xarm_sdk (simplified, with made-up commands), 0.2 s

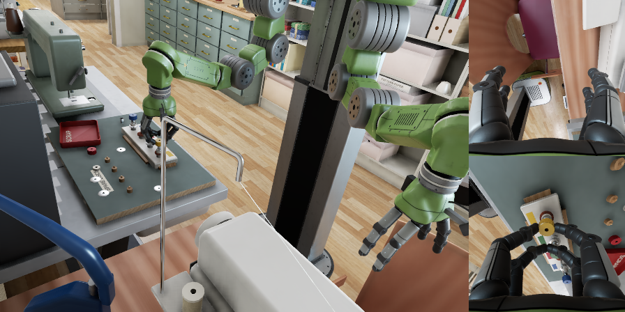R 464 -177 100, -4 -13 -99, 95 -31 0, 19, tips 19 -17 146, 18 17 146, -18 5 141, -18 -5 141. L 333 527 181, 0 0 -100, 96 -28 0, 126, tips 18 74 147, 18 -74 147, -18 -74 147, -18 74 147. Base. Camera 904 659 625, -58 -63 -52, -78 61 12
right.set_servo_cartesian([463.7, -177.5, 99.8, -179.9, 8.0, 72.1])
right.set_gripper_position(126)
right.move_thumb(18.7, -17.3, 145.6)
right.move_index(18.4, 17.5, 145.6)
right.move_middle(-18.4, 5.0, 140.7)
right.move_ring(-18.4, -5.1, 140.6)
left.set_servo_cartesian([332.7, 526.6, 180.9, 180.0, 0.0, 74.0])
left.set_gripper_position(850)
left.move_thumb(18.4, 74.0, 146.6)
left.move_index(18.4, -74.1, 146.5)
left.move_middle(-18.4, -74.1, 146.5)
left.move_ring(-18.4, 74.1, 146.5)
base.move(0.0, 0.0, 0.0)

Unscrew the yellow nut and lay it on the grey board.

right.set_servo_cartesian([471.4, -178.0, 101.4, -179.9, 8.0, 100.6])
right.set_gripper_position(26)
right.move_thumb(18.7, 0.7, 138.6)
right.move_index(18.4, -8.5, 134.6)
right.move_middle(-18.4, -7.0, 135.7)
right.move_ring(-18.4, 6.9, 135.6)
left.set_servo_cartesian([332.5, 526.7, 180.9, 180.0, 0.0, 74.0])
base.move(0.2, 0.0, 0.0)
